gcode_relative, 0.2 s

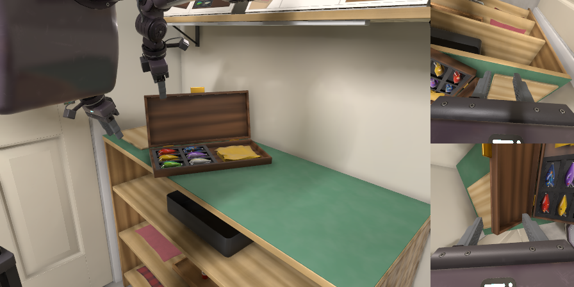R 552 151 1026, 42 26 -87, -55 -69 -47, 72. L 440 257 883, 41 -7 -91, 17 99 0, 40. Base. Camera -207 -462 1202, 82 44 -36, 48 -88 1

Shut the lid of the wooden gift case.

T1 G91 G1 X3.5 Y1.8 Z-7.5
